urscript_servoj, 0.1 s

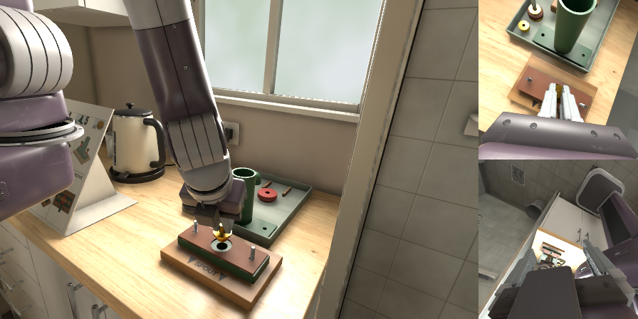R joints 4 8 -8 134 34 51 26, 342 -112 323, 3 43 -90, -80 -53 -28, 94. L joints 19 -8 84 88 -67 33 -30, 268 381 94, -13 49 -86, 96 28 1, 13. Torso joints 861. Base. Camera 493 44 375, -47 81 -35, 85 52 6
servoj([0.0742, 0.1420, -0.1370, 2.3409, 0.5932, 0.8916, 0.4602]) # right
rq_move(0) # right
servoj([0.3394, -0.1411, 1.4616, 1.5307, -1.1739, 0.5783, -0.5299]) # left
rq_move(220) # left
set_torso([0.861])
set_base([0.000, 0.000, 0.0000])

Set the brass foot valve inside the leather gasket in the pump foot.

servoj([0.0741, 0.1453, -0.1341, 2.3428, 0.5970, 0.8847, 0.4545]) # right
servoj([0.3423, -0.1080, 1.4759, 1.5098, -1.2162, 0.5678, -0.4843]) # left
rq_move(255) # left
set_torso([0.863])
set_base([0.000, 0.000, -0.0001])
